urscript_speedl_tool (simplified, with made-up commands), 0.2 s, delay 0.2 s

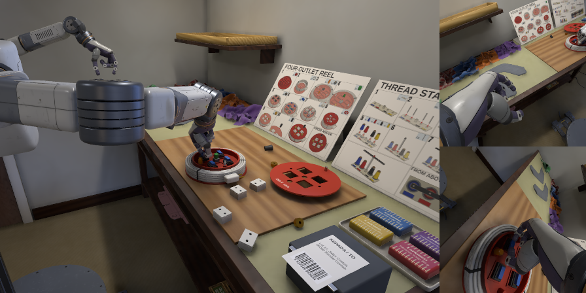R -44 380 815, 26 96 4, -43 8 90, 7, tips 18 31 107, 18 62 108, 7 44 64, -10 42 57, -22 41 52. L -481 195 1263, 10 93 -36, -95 -2 -32, 27, tips 15 -14 124, 21 -77 125, 6 -34 76, -9 -32 67, -20 -34 61. Base. Camera 1225, 0 39 92, 100 0 0

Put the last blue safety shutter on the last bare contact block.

right: speedl(in_tool([0.001, 0.001, 0.006, -0.22, 0.45, 0.02]), a=5)
right: rq_move(247)
right: set_thumb([0.000, 0.000, 0.000])
right: set_index([0.000, 0.000, 0.000])
right: set_middle([0.000, 0.000, 0.000])
right: set_ring([0.000, 0.000, 0.000])
right: set_little([0.000, 0.000, 0.000])
left: speedl(in_tool([0.000, 0.000, 0.000, 0.00, 0.00, 0.00]), a=5)
left: rq_move(184)
left: set_thumb([0.000, 0.000, 0.000])
left: set_index([0.000, 0.000, 0.000])
left: set_middle([0.000, 0.000, 0.000])
left: set_ring([0.000, 0.000, 0.000])
left: set_little([0.000, 0.000, 0.000])
set_base([0.000, 0.000, 0.00])
